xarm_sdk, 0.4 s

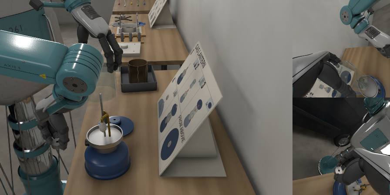R 465 -296 217, 0 -1 -100, -95 30 0, 19, tips 15 29 124, 24 63 125, 7 62 125. L 468 -118 334, 0 0 -100, -99 17 0, 86, tips 15 9 124, 21 -92 125, 4 -91 125. Base. Camera 858 -667 608, -37 79 -49, 91 42 -2
right.set_servo_cartesian([464.8, -296.1, 216.8, -180.0, -0.3, -107.6])
right.set_gripper_position(169)
right.move_thumb(14.9, 28.7, 124.0)
right.move_index(24.0, 63.2, 125.1)
right.move_middle(6.8, 62.3, 124.7)
left.set_servo_cartesian([467.9, -118.4, 333.6, 179.9, 0.3, -99.8])
left.set_gripper_position(758)
left.move_thumb(15.1, 9.3, 123.9)
left.move_index(21.3, -91.7, 125.2)
left.move_middle(3.6, -90.9, 125.4)
base.move(0.0, 0.0, 0.0)

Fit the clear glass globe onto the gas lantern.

right.set_servo_cartesian([464.9, -296.1, 217.3, -180.0, -0.3, -107.6])
right.set_gripper_position(39)
right.move_thumb(17.2, 42.7, 120.0)
right.move_index(22.3, 53.6, 122.1)
right.move_middle(6.6, 58.0, 123.0)
left.set_servo_cartesian([467.3, -116.7, 271.1, 180.0, 0.2, -99.7])
left.set_gripper_position(625)
left.move_thumb(15.1, -8.0, 127.2)
left.move_index(21.3, -78.8, 125.8)
left.move_middle(3.9, -84.0, 125.2)
base.move(0.0, -0.2, 0.0)
